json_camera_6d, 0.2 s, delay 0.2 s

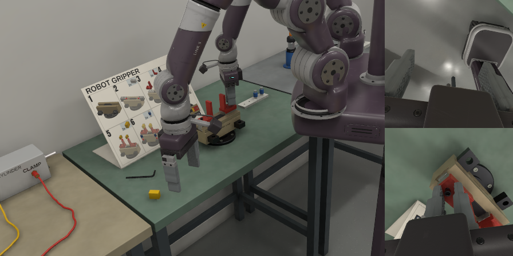R 140 -101 1503, 12 87 48, 14 47 -87, 17. L -19 108 981, 12 87 47, 42 -48 77, 94. Base. Camera 764, -12 -87 -47
{"right": {"position": [0.140, -0.101, 1.503], "rotation": [0.983, -0.172, 0.066, 0.140, 0.466, -0.873], "gripper": 0.017}, "left": {"position": [-0.019, 0.108, 0.981], "rotation": [-0.898, -0.110, 0.425, 0.423, -0.477, 0.771], "gripper": 0.094}, "base": [0.000, 0.000, 0.000]}

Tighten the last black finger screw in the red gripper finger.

{"right": {"position": [0.138, -0.101, 1.506], "rotation": [0.834, -0.351, 0.426, 0.539, 0.354, -0.765], "gripper": 0.017}, "left": {"position": [-0.019, 0.108, 0.981], "rotation": [-0.898, -0.110, 0.425, 0.423, -0.476, 0.771], "gripper": 0.094}, "base": [0.000, 0.000, 0.000]}
